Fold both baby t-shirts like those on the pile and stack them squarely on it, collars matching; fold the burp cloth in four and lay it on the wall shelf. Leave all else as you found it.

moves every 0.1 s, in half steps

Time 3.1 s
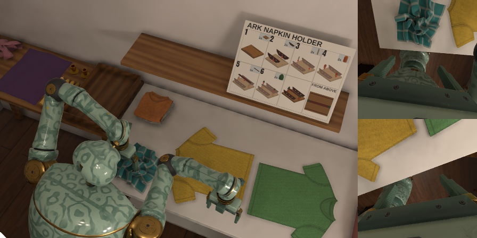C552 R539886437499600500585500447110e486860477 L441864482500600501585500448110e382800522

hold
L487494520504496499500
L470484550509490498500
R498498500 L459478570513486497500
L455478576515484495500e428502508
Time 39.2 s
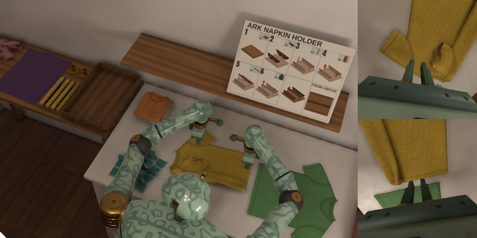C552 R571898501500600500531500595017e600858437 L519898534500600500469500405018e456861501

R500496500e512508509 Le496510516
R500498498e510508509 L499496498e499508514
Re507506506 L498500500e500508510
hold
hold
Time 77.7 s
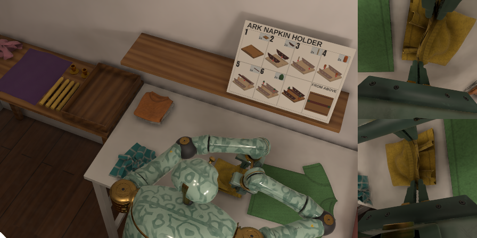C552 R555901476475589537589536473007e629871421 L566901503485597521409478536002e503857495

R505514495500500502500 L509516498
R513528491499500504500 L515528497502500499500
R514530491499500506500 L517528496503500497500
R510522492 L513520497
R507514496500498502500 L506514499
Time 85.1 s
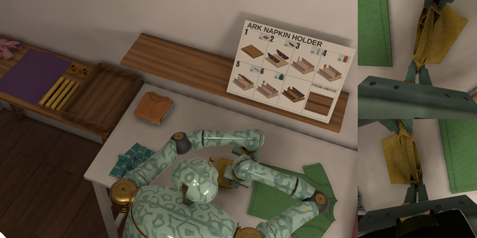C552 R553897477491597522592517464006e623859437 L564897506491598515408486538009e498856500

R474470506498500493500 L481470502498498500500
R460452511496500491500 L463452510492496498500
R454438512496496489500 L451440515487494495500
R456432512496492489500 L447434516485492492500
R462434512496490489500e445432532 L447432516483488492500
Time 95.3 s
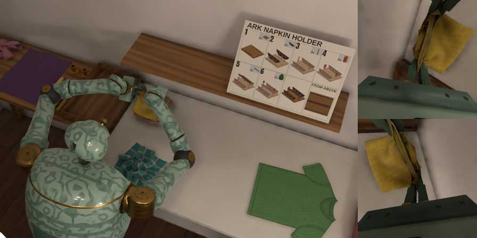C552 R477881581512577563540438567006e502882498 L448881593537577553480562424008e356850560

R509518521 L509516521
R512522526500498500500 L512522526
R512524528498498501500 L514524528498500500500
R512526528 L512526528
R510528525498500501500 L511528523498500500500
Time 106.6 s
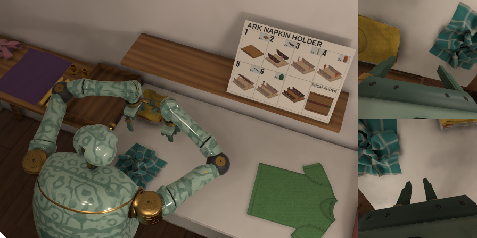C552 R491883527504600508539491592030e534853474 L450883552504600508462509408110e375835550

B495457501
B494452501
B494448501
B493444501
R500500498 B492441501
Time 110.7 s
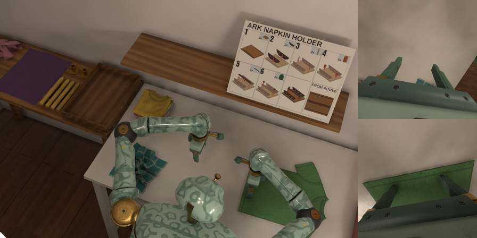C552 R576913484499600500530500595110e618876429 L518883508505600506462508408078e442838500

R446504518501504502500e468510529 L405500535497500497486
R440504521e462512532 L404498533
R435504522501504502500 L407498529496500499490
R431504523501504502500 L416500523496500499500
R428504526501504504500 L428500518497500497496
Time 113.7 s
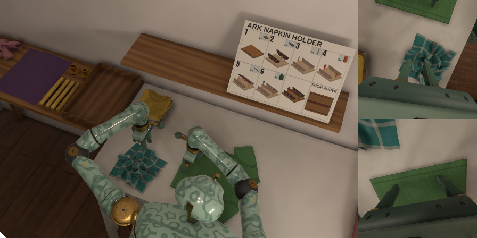C552 R507908511486599505538500592099e564871456 L462886518513599495462500407031e397850482

R553442467496500493500 L516502485501500504500
R561452461496500493472 L519504482501500504500
R568466455496500493500 L521504480501500504500
R571476453496500493492e574482485 L524504479501500502500
R573486452e574490481 L528506478501500502500
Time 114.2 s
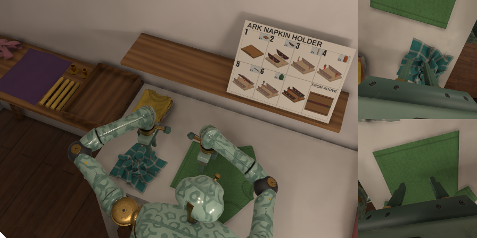C552 R525895500493600504538499592062e582863454 L467887514509600496462500407031e400849484

R572494449497500495492e578492473 L532508477501502504500
R572498447495500495500e575492469 L537510474501500504500
R572500447495500497493 L538512472503500505500
R571500445497500497500 L540512470503500505500
R569500444497500495494 L544512469501500504500
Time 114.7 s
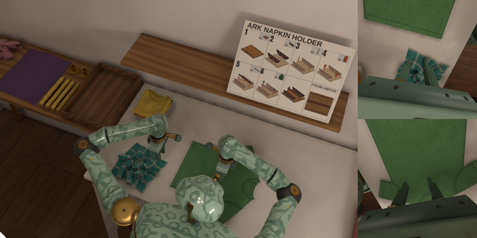C552 R544895486496600503538499592047e602862445 L477890507504600498462500408031e406847489

R569502444 L547514468
R569502444497500497493e561500451 L547516468501500502500
R567502442497500497500e560502446 L549516466501500504500
R565502444497500497500e554500445 L549516468
R554502453497500497500e542498452 L539512474
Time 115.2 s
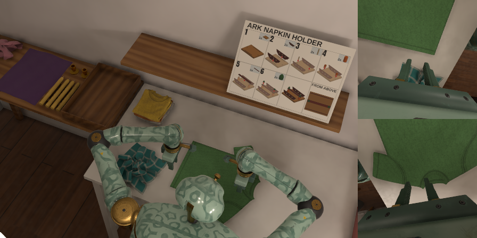C552 R562895471499600501538499592034e619862430 L491894498501600499462500408031e418846495

R537502466e529498464 L527508482502500500500
R519500482499500498500e515498481 L513504489
R508500494499500498503
R500500498
hold
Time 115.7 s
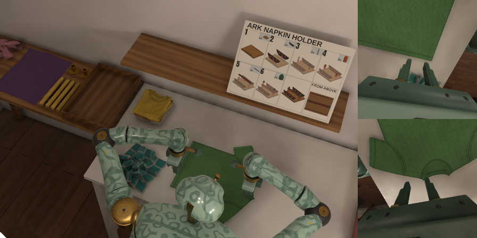C552 R567896467500600500538500593037e623862426 L494896496500600500462500408031e422845497

R500498498500500500494
hold
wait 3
L500498498
L502498499
hold
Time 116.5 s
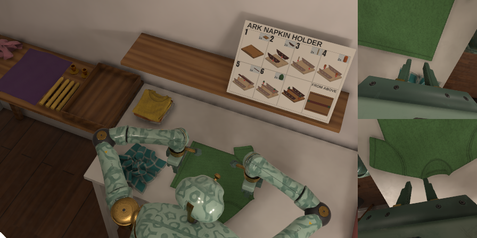C552 R568896467500600500538500593031e623861425 L495896496501600500462500408031e422845497

hold
hold
R499524496 L499524498500500500505
R496548493 L499548496500500502503
R496554493 L499554496
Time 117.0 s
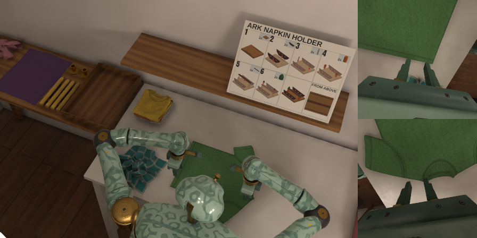C552 R567903466500600500538500593031e623866425 L495902496500600500462500408034e423848497

R496546493 L499546498
R498538493 L499538498
R498534493e498536493 L500532498
R498526493 L500526498
R497520495500500502500 L500520498500500500504
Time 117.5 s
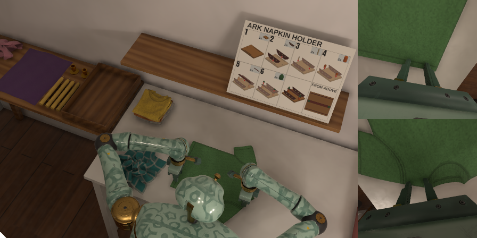C552 R566912464500600500538500593031e623875423 L495912495499600500462500408036e423855498

R499512498 L499512498
R500508498 L499508498500500500497
hold
L500504500
R499506498498500500494 L500504500500500500493
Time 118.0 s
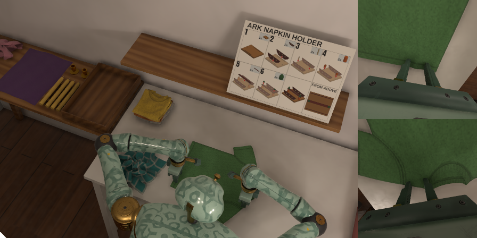C552 R566913464499600501538500593032e623876423 L495913495500600500462500408036e423856498

hold
hold
hold
R500506498500500500495 L500504500498500500494
hold
L498504500500500500500
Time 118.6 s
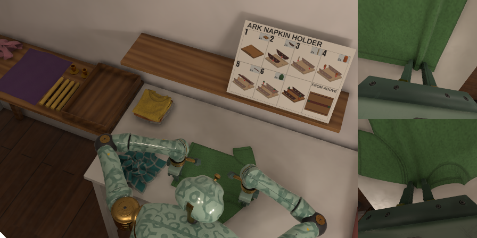C552 R566913464500600501538499593021e623876423 L495913495500600500462500408023e423856498

R500506500498502500494 L498504500500500500494
hold
R500506500498500500500
hold
R500506498500500500494 L500504500500500500493
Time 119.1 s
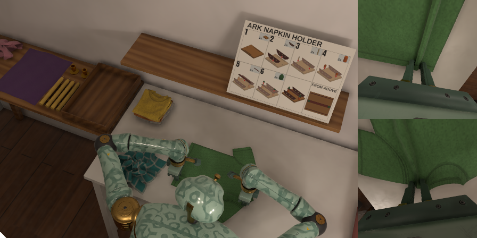C552 R566913464500600500538500592011e623876423 L495913495500600500462500408011e423856498

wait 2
R500506500498500500500
R500506500498500500497 L500504500500500500496
R500506498498500500497
R500506498
hold
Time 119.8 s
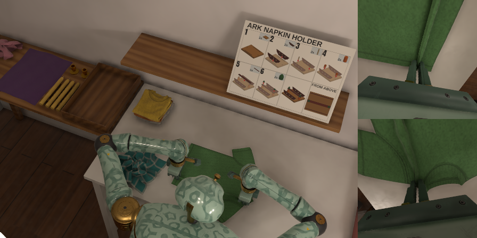C552 R566913464500600500538500592007e623876423 L495913495500600500462500408007e423856498

hold
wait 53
R502494500500500498500 L500492500
R503480505504500499500 L500478500502500499500
R502460507507500498495 L501460502507500498495
R503446505509500496500 L503446505511500496500
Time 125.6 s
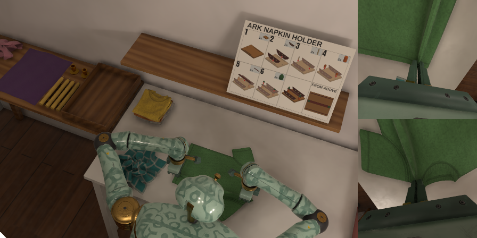C552 R567907465501600504538496592004e624872423 L495907496501600504461504408003e422853498

R502442507512500495500 L502442507512500495500
R504442509512500495500e501460506 L502442509512500495500
R504440509512500495500e499462506 L504442511511500496500
R504442509512500495500 L504444509511500496500
R502454507509500496500 L502454507511500496500
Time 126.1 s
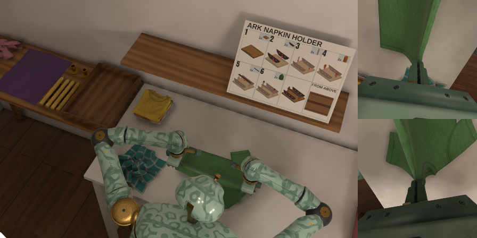C552 R568891468506599515538484591004e624860425 L496891498506599515462516409003e421844496

R503468505507500498500 L501468504509500496500
R501484504 L501484502
R500494502502500499500 L502494500
hold
hold
hold
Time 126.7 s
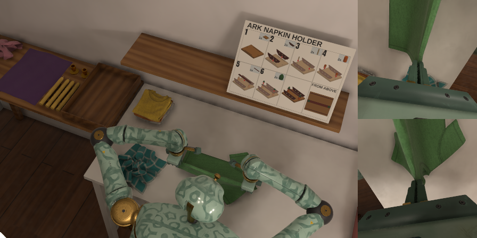C552 R568888469507598517538481591004e624857425 L496888499507598518462519409003e421842495

R500500498
hold
R500494498502500500500 L498494500
R500482498504500499500 L498482500505498497500
R499468498509500496500 L500468500509498496500
R499452498514500495500 L499454498514500495500
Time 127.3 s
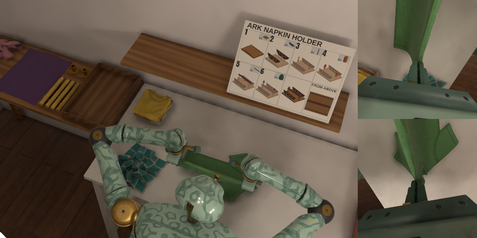C552 R568883468509597522537476590004e624854424 L496883499509597522463524410003e420840494

R499442496514498493500e501442488 L499444496514500495500
R497438495514500493500 L497440495514500495500
R497438495514500495500 L497438495514500495500
R498440493514500495500 L497438495516500494500
R498440491514500495500 L498440493514500495500
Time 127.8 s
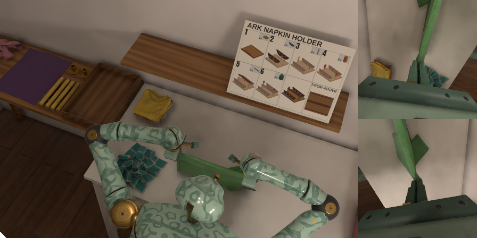C552 R568867467514593535535462586004e623839421 L496867498514593535465538414003e418831491

R498438491514500495500 L496440491514500495500
R496440491512500495500e491446477 L496440489514500495500e496482491
R495440486512500495500 L495442486512500495500e494470480
R492442482512500495500 L492444482509500496500e492462473
R490444475511500496500 L490444475509500496500
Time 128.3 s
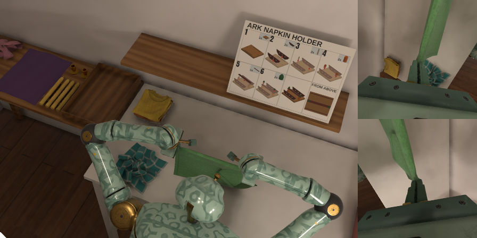C552 R566851464518587545533451581004e621826415 L494851494519588544467548419003e416823485

R487450470509500498500 L489450471509500498500
R486456464507500498500 L486456466509498498500
R484464457505500497500 L483464459
R481476450 L479476452502500499500e488484481
R478486447 L478488447e491492487
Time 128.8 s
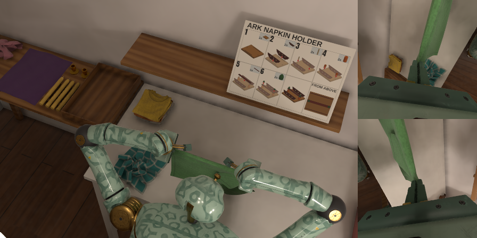C552 R562841452520585549532447578004e618815407 L490841483520585549468553422003e413815478

R476494445 L476496445e490490483
R480496448e489470467 L479498450
R483498459e489468458 L483498459e484482472
R488498472e491474461 L490500473e485482470
R495500486500500500500 L495500488
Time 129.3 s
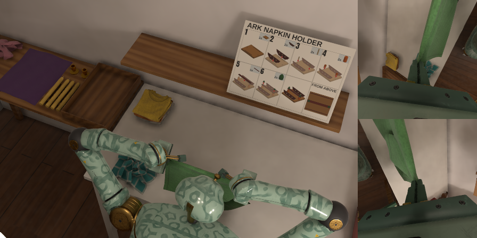C552 R557841442520585549532447578004e615807398 L486841473520585549468553421003e409812472

hold
L500500500
hold
hold
R500498500
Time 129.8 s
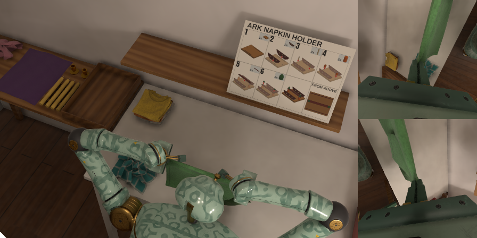C552 R557841442520585549532447578004e615807397 L485841473520585549468553421003e409811472

hold
hold
hold
hold
hold
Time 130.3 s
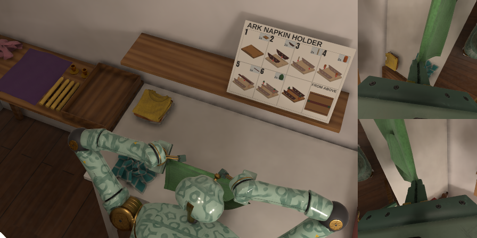C552 R557841442520585549532447578004e615807397 L486841473520585549468553421003e409811472

hold
hold
hold
hold
hold
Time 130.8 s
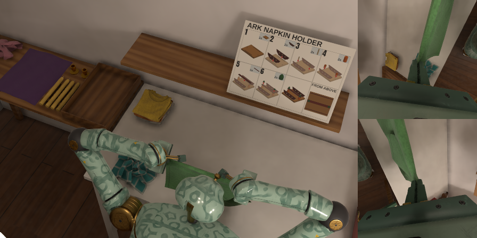C552 R557841442520585549532447578004e615807397 L486841473520585549468553421003e409811472

hold
hold
hold
hold
hold
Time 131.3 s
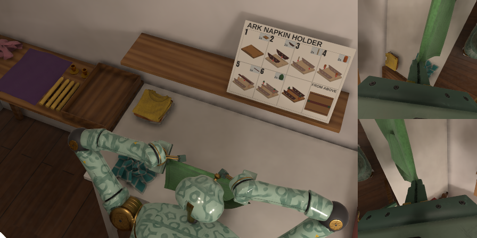C552 R557841442520585549532447578004e615807397 L486841473520585549468553421003e409811472

hold
B498500500
B488500500
B473500500
B459499500
